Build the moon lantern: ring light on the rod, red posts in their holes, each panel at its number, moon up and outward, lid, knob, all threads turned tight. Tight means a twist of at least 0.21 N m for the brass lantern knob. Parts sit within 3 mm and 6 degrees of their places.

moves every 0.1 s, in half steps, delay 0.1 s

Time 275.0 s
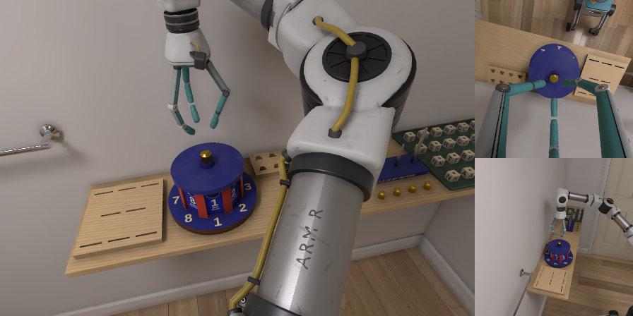C540 R473584386500600500401500510042t500473699i524514699m477514699e526533317

hold
hold
R499496496
hold
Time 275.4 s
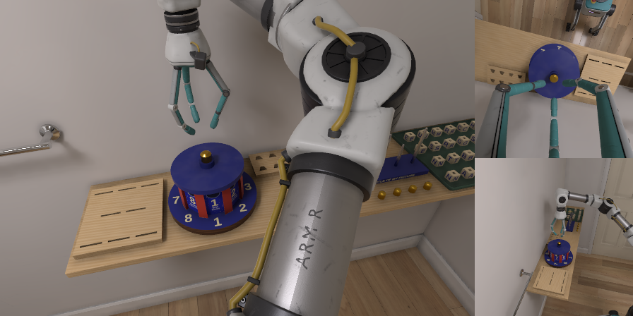C540 R473584386500600500401500510042t500473699i524514699m477514699e526533317

hold
hold
hold
hold
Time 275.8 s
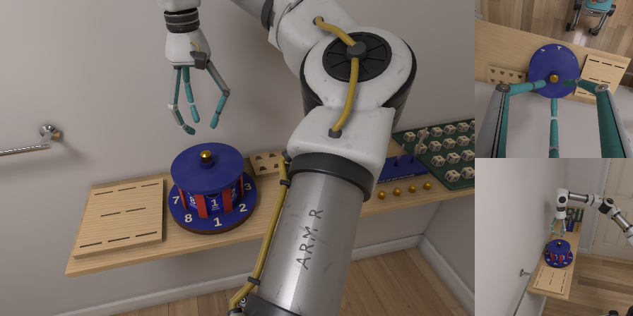C540 R473584386500600500401500510042t500473699i524514699m477514699e526533317

done
